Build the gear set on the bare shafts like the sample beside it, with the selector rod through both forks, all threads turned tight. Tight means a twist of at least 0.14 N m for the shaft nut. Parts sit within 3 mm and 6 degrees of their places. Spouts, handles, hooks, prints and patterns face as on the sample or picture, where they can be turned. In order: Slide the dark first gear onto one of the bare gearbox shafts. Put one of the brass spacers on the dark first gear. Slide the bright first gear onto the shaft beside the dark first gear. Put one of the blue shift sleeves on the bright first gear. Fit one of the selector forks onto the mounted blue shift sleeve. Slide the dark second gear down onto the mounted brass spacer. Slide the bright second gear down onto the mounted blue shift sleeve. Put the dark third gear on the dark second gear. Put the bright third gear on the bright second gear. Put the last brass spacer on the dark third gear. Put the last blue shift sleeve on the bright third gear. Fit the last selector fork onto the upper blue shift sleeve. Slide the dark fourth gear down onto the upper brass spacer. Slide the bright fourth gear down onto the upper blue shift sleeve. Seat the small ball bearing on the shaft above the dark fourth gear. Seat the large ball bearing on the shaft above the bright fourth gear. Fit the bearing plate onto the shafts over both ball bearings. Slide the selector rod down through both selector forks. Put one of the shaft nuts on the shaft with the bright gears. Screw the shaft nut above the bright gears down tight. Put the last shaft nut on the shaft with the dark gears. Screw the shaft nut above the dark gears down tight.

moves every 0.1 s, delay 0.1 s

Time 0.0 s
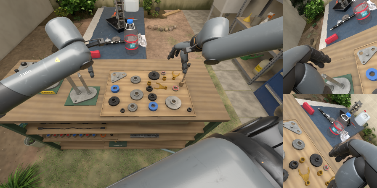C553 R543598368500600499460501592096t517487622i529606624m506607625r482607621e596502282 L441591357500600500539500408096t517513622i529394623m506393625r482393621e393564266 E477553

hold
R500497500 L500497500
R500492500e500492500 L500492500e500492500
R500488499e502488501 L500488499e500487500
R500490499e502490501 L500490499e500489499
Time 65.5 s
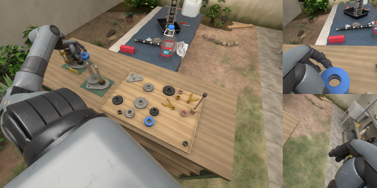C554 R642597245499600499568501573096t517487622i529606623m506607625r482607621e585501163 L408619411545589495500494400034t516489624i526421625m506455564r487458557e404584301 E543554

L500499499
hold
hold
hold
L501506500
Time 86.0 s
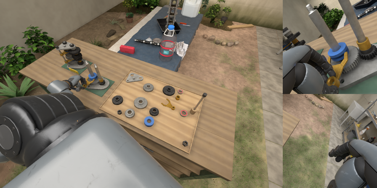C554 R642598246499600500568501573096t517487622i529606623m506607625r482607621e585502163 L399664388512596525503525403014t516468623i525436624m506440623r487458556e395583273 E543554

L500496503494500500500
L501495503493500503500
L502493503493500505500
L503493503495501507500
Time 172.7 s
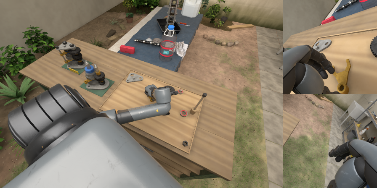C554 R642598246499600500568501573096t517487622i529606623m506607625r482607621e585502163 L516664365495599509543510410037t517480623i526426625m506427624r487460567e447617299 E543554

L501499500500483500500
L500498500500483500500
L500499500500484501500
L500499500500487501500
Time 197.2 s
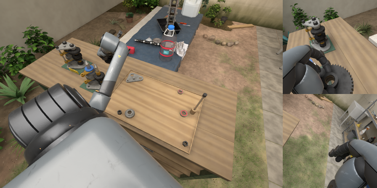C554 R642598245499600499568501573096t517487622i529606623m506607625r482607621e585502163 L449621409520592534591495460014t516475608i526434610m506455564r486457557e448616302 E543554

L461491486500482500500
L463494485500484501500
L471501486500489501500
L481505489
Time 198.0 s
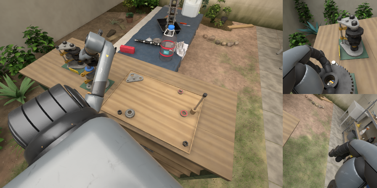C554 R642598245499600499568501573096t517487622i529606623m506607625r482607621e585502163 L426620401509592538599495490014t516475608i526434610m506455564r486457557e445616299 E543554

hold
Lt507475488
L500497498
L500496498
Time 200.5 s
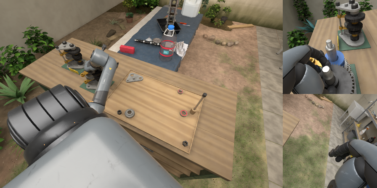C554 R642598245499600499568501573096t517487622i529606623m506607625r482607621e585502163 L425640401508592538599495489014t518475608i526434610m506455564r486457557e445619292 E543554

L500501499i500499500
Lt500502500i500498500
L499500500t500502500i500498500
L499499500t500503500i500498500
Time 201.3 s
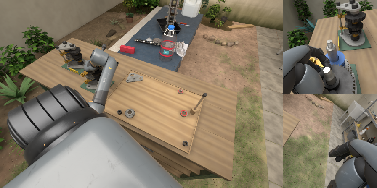C554 R642598246499600500568501573096t517487622i529606623m506607625r482607621e585502163 L425639401509592538599495489028t518485608i527424609m506456567r487459560e446619292 E543554

L502467492t499500501i500499501m500501505r500500504e496498503
L506461487500501500500e496498501
L514476480500508500500m500500502e497503487
L522497474500515500500r500500501e497507470
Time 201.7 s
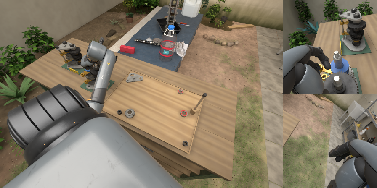C554 R642598246499600499568501573096t517487622i529606623m506607625r482607621e585502163 L426626397509592538599495489030t517485609i527422610m506456574r487460566e444618293 E543554

L524509472500517500500e495506462
L524512473500518500500e486501461
L524515474500518500500e473494461
L523516475499518499500e467488462
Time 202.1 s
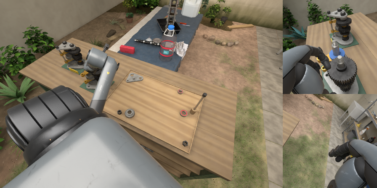C554 R642598246499600499568501573096t517487622i529606623m506607625r482607621e585501163 L437627385517592535594496465030t517486609i527422610m506456575r487460567e441620278 E543554

L523517475499519499500e474488464
L523518475500519499500e476486466
L523518475500518499500e474483469
L523518475500518499500e479483472
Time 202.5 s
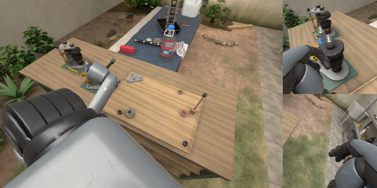C554 R642598246499600499568501573096t517487622i529606623m506607625r482607621e585502163 L449636373527592528578496438030t517486609i527422610m506456575r487460567e426613259 E543554

L523519475500519499500e486485473
L522519476500519500500e489486476
L522519477500518500500e490485480
L522519477499518499500
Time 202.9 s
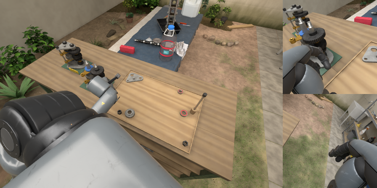C554 R642598246499600499568501573096t517487622i529606623m506607625r482607621e585501163 L458643363533592520560496420030t517486609i527422610m506456575r487460567e422608250 E543554

L522519476499518499500
L522520477500518500500e496491486
L522521477500518500500e495492490
L522521477500518499500e490490496
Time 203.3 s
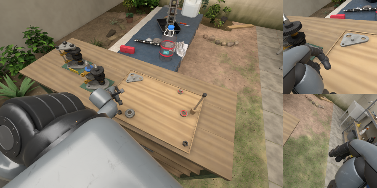C554 R642598246499600500568501573096t517487622i529606623m506607625r482607621e585502163 L469652352537592510536495407030t517486609i527422610m506456575r487460567e418603243 E543554

L521521479500518499500e487490502
L519523481500516499500e489492506
L513521487500511500500e494497505
L508519491499507500500e499501503
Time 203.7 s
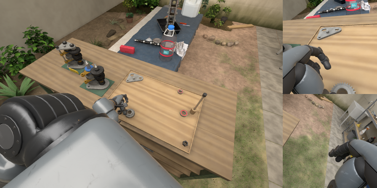C554 R642598246499600500568501573096t517487622i529606623m506607625r482607621e585502163 L479663341539592499508495400030t517486609i527422610m506456575r487460567e414599243 E543554

L504511496e500501502
hold
L500500500500500500500
hold
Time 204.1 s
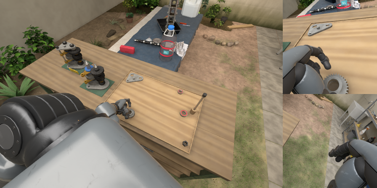C554 R642598246499600500568501573096t517487622i529606623m506607625r482607621e585502163 L480667340539592497503495400030t517486609i527422610m506456575r487460567e414599244 E543554

hold
hold
L500500501
L499501501
L499501501
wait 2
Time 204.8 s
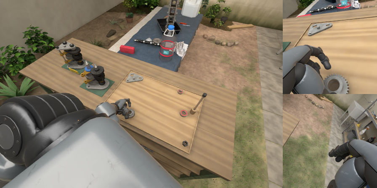C554 R642598246499600500568501573096t517487622i529606623m506607625r482607621e585502163 L480667340539592497504495400030t517486609i527422610m506456575r487460567e414600244 E543554

hold
L501507500
L501514500
L500515500
L500512500
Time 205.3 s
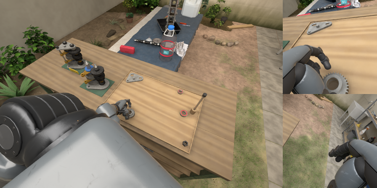C554 R642598246499600500568501573096t517487622i529606623m506607625r482607621e585502163 L480670340539592497504495400030t517486609i527422610m506456575r487460567e415601245 E543554

L500509500
L500506500
hold
L500502499500500500500
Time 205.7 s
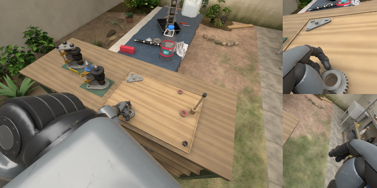C554 R642598246499600500568501573096t517487622i529606623m506607625r482607621e585502163 L480674340539592497504495400030t517486609i527422610m506456575r487460567e416602245 E543554

hold
hold
Lt500498499i500503499
Lt500492499i499508499
L499502500t500489499i499511499
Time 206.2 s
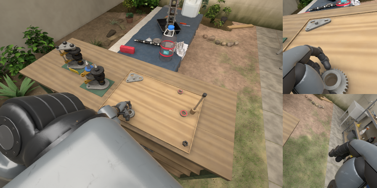C554 R642598246499600500568501573096t517487622i529606623m506607625r482607621e585502163 L480674340539592497503495400030t517485609i527422610m506456575r487460567e417602245 E543554

Lt500490500
Lt501493498i500507497m500500499r500500499
Lt502484495i499516492m500500497r500500497
L500500500t503476491i498523487
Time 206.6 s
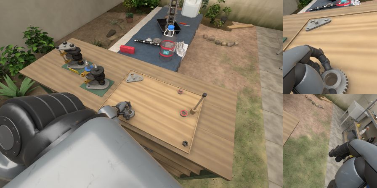C554 R642598246499600500568501573096t517487622i529606623m506607625r482607621e585502163 L480675340539592497504495400020t517479608i526428609m506456574r487460566e417602245 E543554

L500489500i498522488m500500497r500500497
L501478502t503474490i498525487m500500497r500500497
L505471515501499500500t505474489m500500497r500500497
L508470528500498500500m500500497r500500497
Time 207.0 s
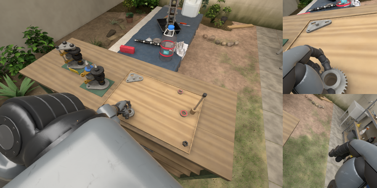C554 R642598245499600499568501573096t517487622i529606623m506607625r482607621e585502163 L480670340539592497504495400019t515478608i526429609m506456571r487460563e415601244 E543554

L510473540500497500500m500500497r500500497
L510477548500496500500e503516543
L507479550500495500500i498525486m500500497r500499498e505514545
L504478550500495500500
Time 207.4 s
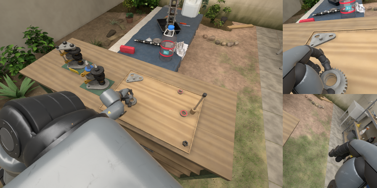C554 R642598246499600500568501573096t517487622i529606623m506607625r482607621e585502163 L484659357539592498508495400018t514477608i526429609m506456567r487460559e415606259 E543554

L500477549501495500500
L496477547501496500500t507475489m500499498r500499499
L491477547501496500500
L486476547500495500500
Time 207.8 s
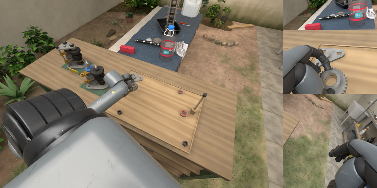C554 R642598246499600500568501573096t517487622i529606623m506607625r482607621e585501163 L485649378539592501515495401019t515477608i526428609m506456564r487458558e419609278 E543554

L481475544500495500500
L476474542501495500500e498489531
L470474538501495501500e495486526
L466475532500495501500e495486521
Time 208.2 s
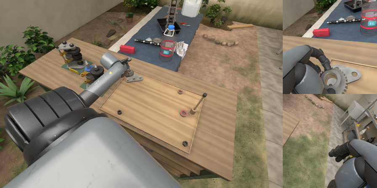C554 R642598245499600499568501573096t517487622i529606623m506607625r482607621e585501163 L477639399539592504522495403019t515477608i526428609m506455563r487458557e420606293 E543554

L461475527500495500500e493486515
L457476522501496500500e490487510
L454478517501497500500e488486506
L451480512
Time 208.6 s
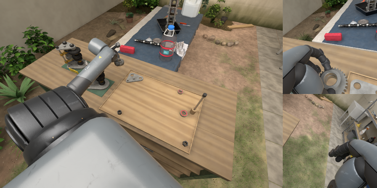C554 R642598245499600499568501573096t517487622i529606623m506607625r482607621e585502163 L460628411539592507529495404019t515477608i526429609m506455563r487458557e417600300 E543554

L448481507
L447484502500499501500
L448487498
L448489494
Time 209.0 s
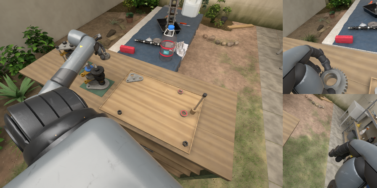C554 R642598245499600499568501573096t517487622i529606623m506607625r482607621e585502163 L438621415538592507530495405019t515477608i526429609m506455563r487458557e411594300 E543554

L449493490
L453497488
L464503488
L477506491
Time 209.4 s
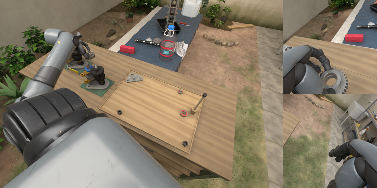C554 R642598245499600500568501573096t517487622i529606623m506607625r482607621e585502163 L415618412538592508530495405019t515477608i526429609m506455563r487458557e405591295 E543554

L489505495t507475489r500499499
hold
hold
hold
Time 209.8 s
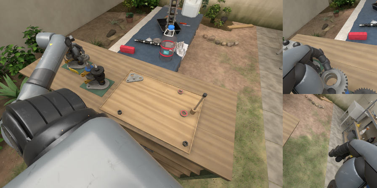C554 R642598245499600499568501573096t517487622i529606623m506607625r482607621e585502163 L409620409538592508531495405019t516478608i526429609m506455563r486457556e405591293 E543554

hold
hold
hold
L500498499
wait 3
L501505500
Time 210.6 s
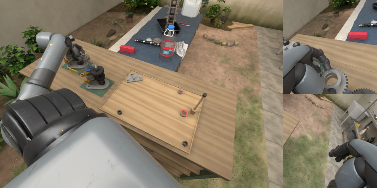C554 R642598245499600499568501573096t517487622i529606623m506607625r482607621e585502163 L409620409538592508531495405019t517478608i526429609m506455563r486457556e404591293 E543554

L502511501501500499500
L501514500
L500514499500500500500
L500514499
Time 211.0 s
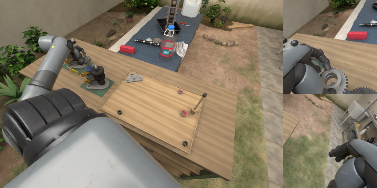C554 R642598245499600499568501573096t517487622i529606623m506607625r482607621e585502163 L409625410539592508531496405019t517478608i526429609m506455563r486457556e406593293 E543554

L500513500
L500517500
L501521499
L501519499
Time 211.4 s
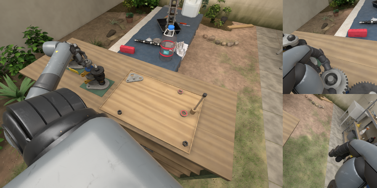C554 R642598246499600500568501573096t517487622i529606623m506607625r482607621e585502163 L409632410539592508531495405019t517478608i526429609m506455563r486457556e407595293 E543554

L500514499
L500510499
L501507499
hold
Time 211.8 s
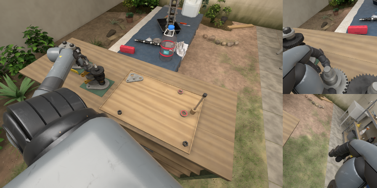C554 R642598245499600499568501573096t517487622i529606623m506607625r482607621e585502163 L409639410539592508531495405019t517478608i526429609m506455563r486457556e409597292 E543554

hold
hold
hold
L500502499t504480492i498520490
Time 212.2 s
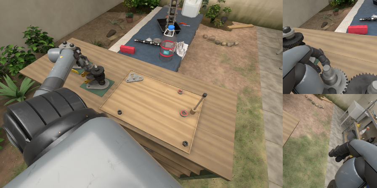C554 R642598246499600500568501573096t517487622i529606623m506607625r482607621e585502163 L409640410539592508531495405019t517478608i526428609m506455563r486457556e409597293 E543554

L500501499t501493498i499508498
Lt500501500i500500501
L501500500t500502500i500499500
Lt500502500i500498500
L500499499t500502500i500498500
